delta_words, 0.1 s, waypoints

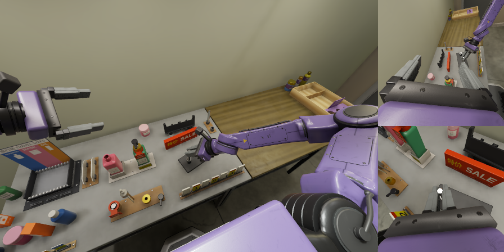R 2 599 347, -67 70 24, 35 1 94, 12. L -260 274 287, 66 44 62, 47 41 -78, 94. Base. Camera 1554, 0 76 64, 100 0 0

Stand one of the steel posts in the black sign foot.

R down 1 cw 1 open 22 L right 0 B499500500
